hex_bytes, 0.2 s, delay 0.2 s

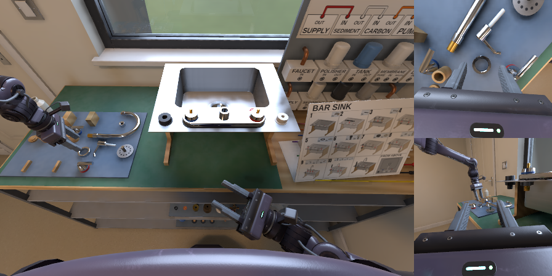R 39 462 162, -87 -19 46, 47 0 88, 50. L -507 562 400, 19 98 11, 50 0 -87, 58. Base. Head 0 53. Camera 646, 0 80 60, 100 0 0

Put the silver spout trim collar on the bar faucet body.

8008008008008008008BA7FC7FF8077F28037FF77E800800800800800
